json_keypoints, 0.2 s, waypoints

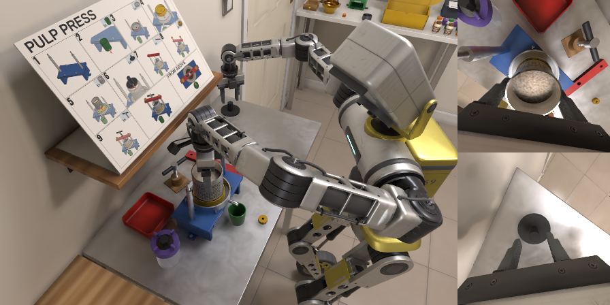R 422 -541 67, -1 0 -100, -95 -31 1, 51. L 497 -20 171, 0 0 -100, 5 -100 0, 92. Base. Camera 439 612 894, -1 -71 -71, -100 2 -1
{"right": {"points": [423.0, -541.4, 186.7, 455.7, -530.3, 66.5, 388.4, -551.9, 67.0]}, "left": {"points": [497.6, -20.4, 290.6, 500.2, -76.1, 170.6, 494.5, 35.3, 170.5]}, "base": [0.0, 0.0, 0.000]}

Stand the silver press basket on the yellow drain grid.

{"right": {"points": [422.7, -541.2, 187.0, 455.5, -530.1, 66.8, 388.1, -551.7, 67.3]}, "left": {"points": [497.9, -20.4, 287.3, 500.2, -71.1, 167.3, 495.1, 30.3, 167.3]}, "base": [-0.2, 0.1, 0.000]}
